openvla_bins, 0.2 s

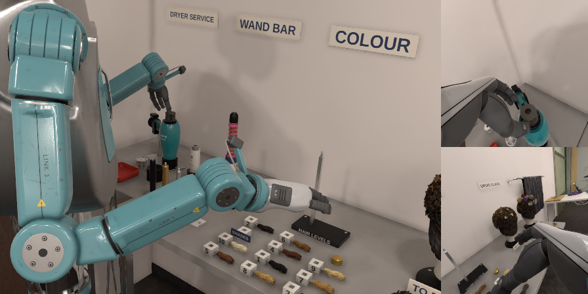R 148 105 881, 24 23 94, 95 12 -28, 96, tips 15 -12 123, 21 106 124, 4 106 125. L -200 -139 1583, 26 81 53, 53 33 -78, 51, tips 15 -13 124, 21 -79 126, 4 -80 125. Base. Camera 1447, 5 -93 -36

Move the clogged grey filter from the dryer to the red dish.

128 128 128 128 128 128 255 128 128 128 128 128 128 128 128 128 136 132 133 128 130 129 136 128 128 128 128 128 128 128 128 128 128 128 128
